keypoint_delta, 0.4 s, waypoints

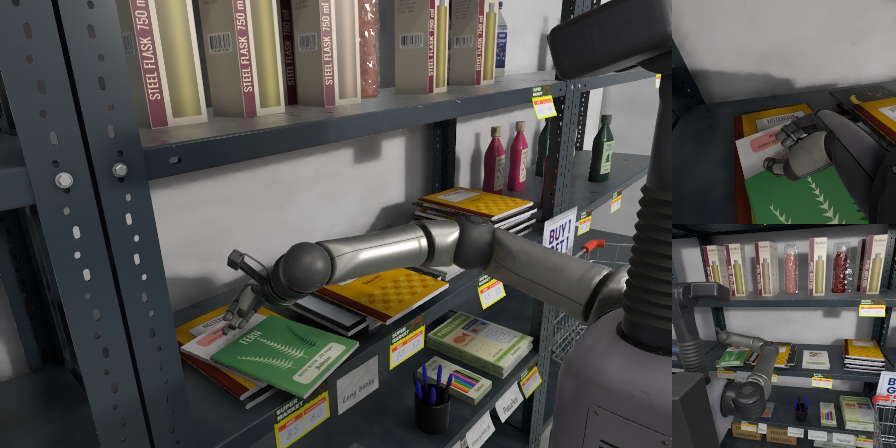R -194 393 677, -68 72 -13, -10 8 99, 27, tips 12 19 104, 18 59 105, 3 59 106, -10 60 102. Base. Camera 459, -2 32 95, 100 5 0

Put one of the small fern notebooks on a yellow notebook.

R562487462465474547507499525t500500500i500500500m500501500r499500500 B500500500
